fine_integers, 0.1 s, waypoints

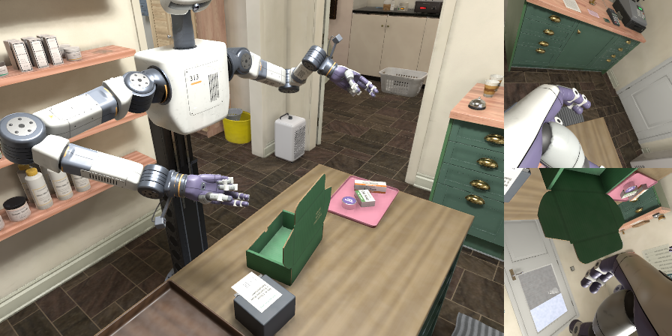R 523 -287 316, 97 6 24, 8 84 -53, 45, tips 15 17 124, 24 77 126, 6 77 125, -10 40 66, -22 39 60. L 529 399 403, 86 -34 -39, -22 -92 31, 88, tips 15 5 124, 24 -98 125, 6 -98 126, -10 -40 66, -22 -39 60. Base. Camera 1027 -797 820, -57 65 -50, 76 64 -4
52281,-28669,31579,-4228,12756,-4385,4529,1518,1661,12443,2361,7700,12580,623,7681,12534,-981,3994,6640,-2159,3917,5987,52854,39858,40303,23386,-361,14480,8770,1503,464,12445,2363,-9804,12524,628,-9808,12555,-986,-3977,6602,-2165,-3909,5965,0,0,0

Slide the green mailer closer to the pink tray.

52579,-27241,26647,1079,16331,-1810,4550,1529,1629,12447,2358,7719,12581,620,7699,12538,-986,3994,6644,-2141,3918,6000,57133,35958,35956,24035,-6740,15143,8747,1513,527,12513,2379,-9814,12583,632,-9826,12555,-991,-3985,6638,-2141,-3935,6031,-6,23,0
